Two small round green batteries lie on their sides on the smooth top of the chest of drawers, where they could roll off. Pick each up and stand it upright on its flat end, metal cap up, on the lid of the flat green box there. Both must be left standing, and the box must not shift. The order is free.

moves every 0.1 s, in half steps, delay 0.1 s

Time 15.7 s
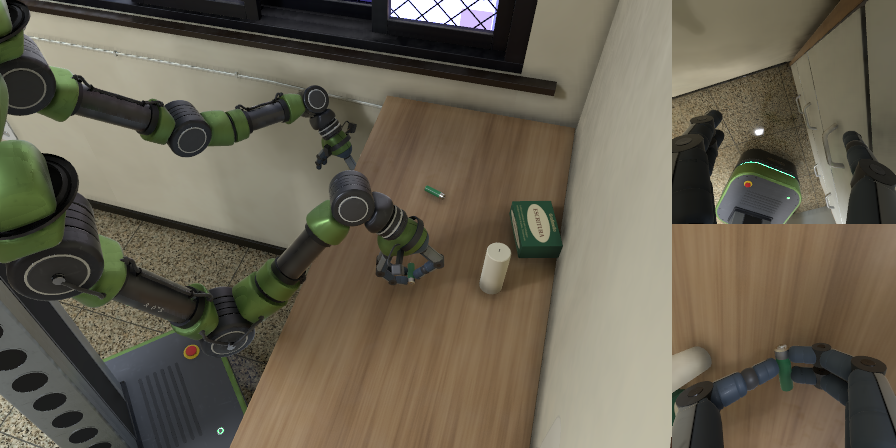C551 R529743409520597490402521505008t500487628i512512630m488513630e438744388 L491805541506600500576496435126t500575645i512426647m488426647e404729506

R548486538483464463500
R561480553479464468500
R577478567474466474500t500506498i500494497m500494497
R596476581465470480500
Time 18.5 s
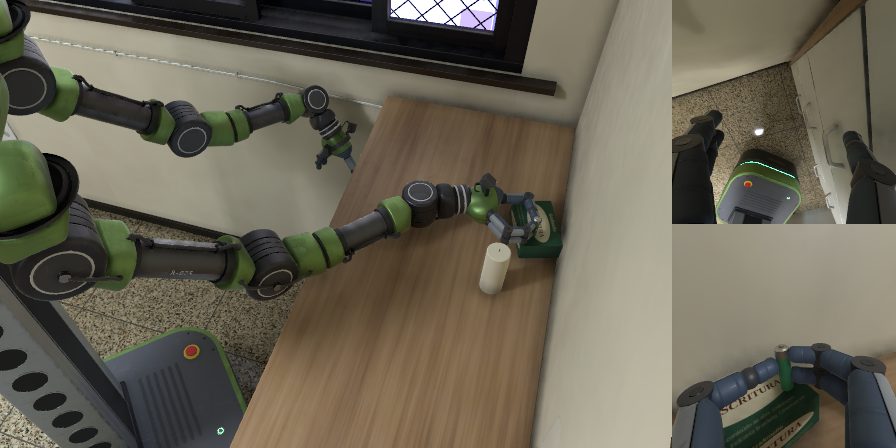C551 R591734432583501445445500417008t500487629i512512630m488513630e459724405 L491805541506600500576496435126t500575645i512426647m488426647e404729506

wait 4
R496494498
hold
hold
hold
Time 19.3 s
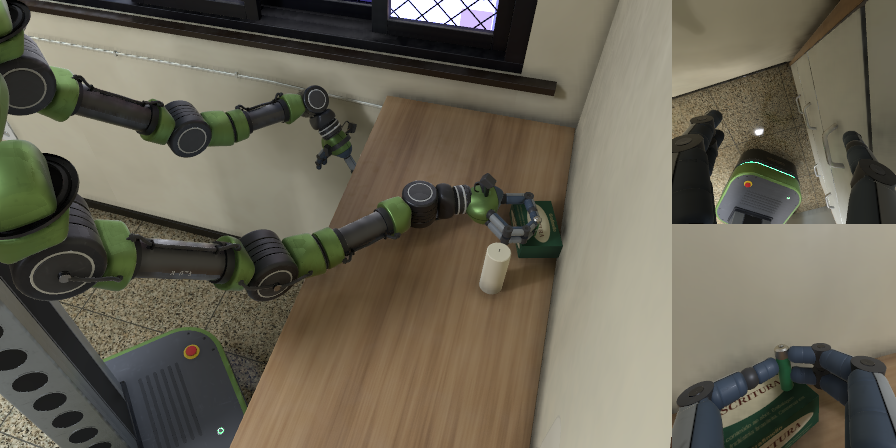C551 R590734432583500445445500417008t500487629i512512630m488513630e459724405 L491805541506600500576496435126t500575645i512426647m488426647e404729506

hold
R498498497
R498502497
R498504497
R496506498
R496504498
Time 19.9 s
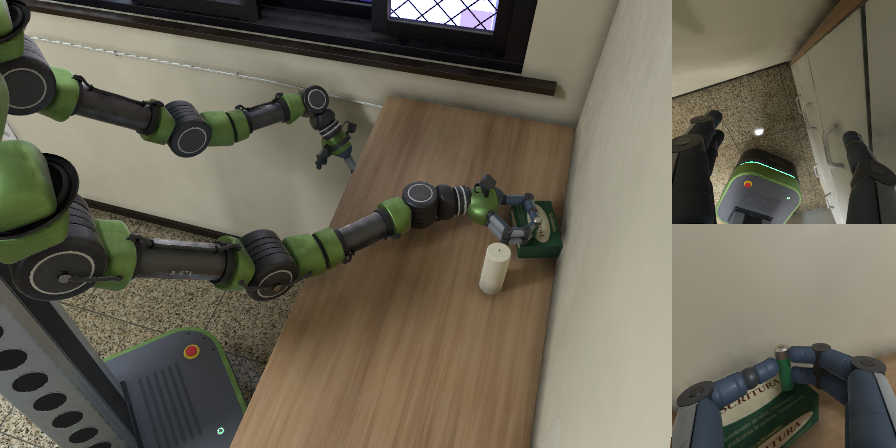C551 R591735432583500445445500417008t500487629i512512630m488513630e459724405 L491805541506600500576496435126t500575645i512426647m488426647e404729506

R496504498
R496504498
hold
R496502498
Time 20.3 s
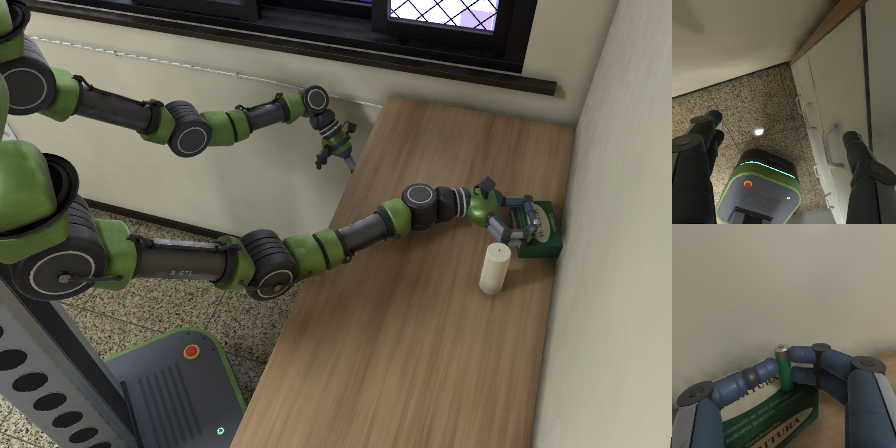C551 R590736432583500445445500417008t500487629i512512630m488513630e459724405 L491805541506600500576496435126t500575645i512426647m488426647e404729506

R496504498
R496506498
R496498498
hold
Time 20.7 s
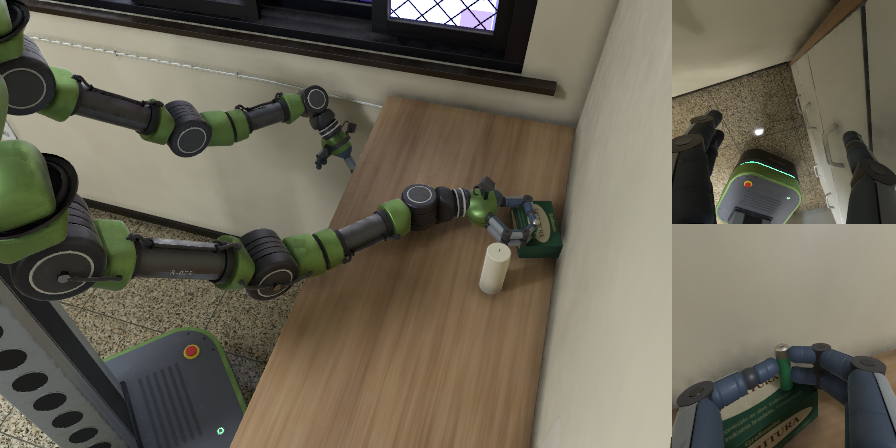C551 R590736432583500445445501417008t500487629i512512630m488512630e459724405 L491805541506600500576496435126t500575645i512426647m488426647e404729506

hold
hold
hold
hold
Ri500495498
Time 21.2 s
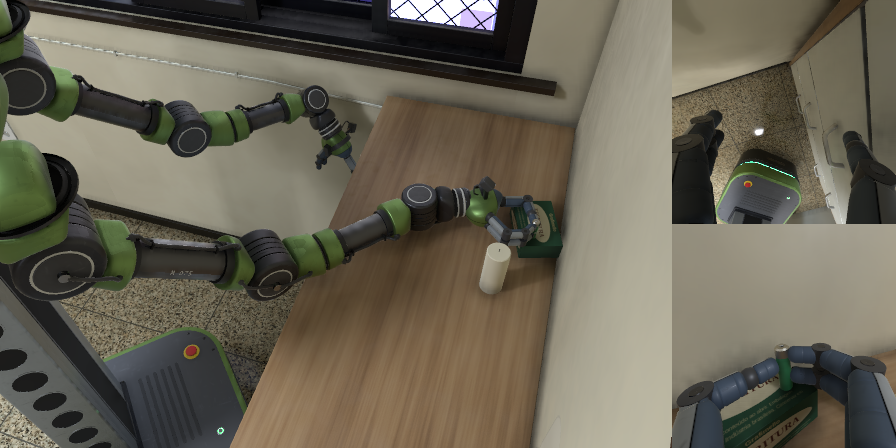C551 R590736432583500445445501417008t500487629i512512630m488512630e459724405 L491805541506600500576496435126t500575645i512426647m488426647e404729506

Rt500503499i500498499m500498499
Rt500499500i500501500m500501500
Rt500498500i500502500m500502500
Rt500497500i500503500m500503500
Rt500496500i500504500m500504500
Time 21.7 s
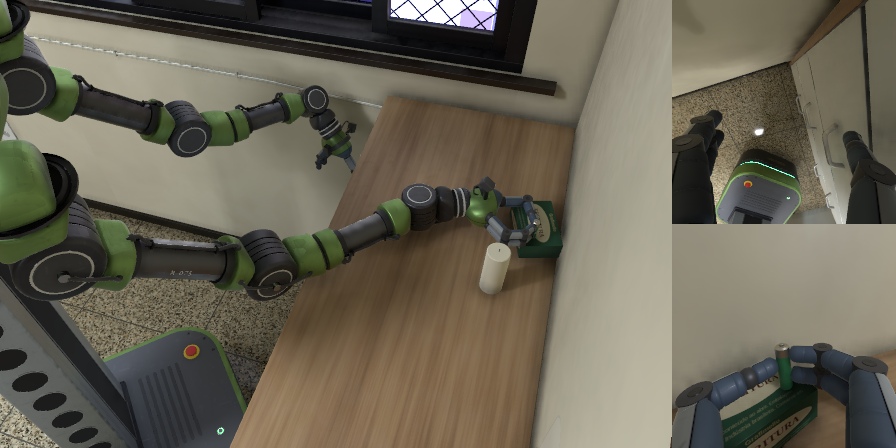C551 R590736432583500445445500417011t500485630i512513630m488514630e459724405 L491805541506600500576496435126t500575645i512426647m488426647e404729506

Rt500493500i500507500m500507500
hold
hold
hold
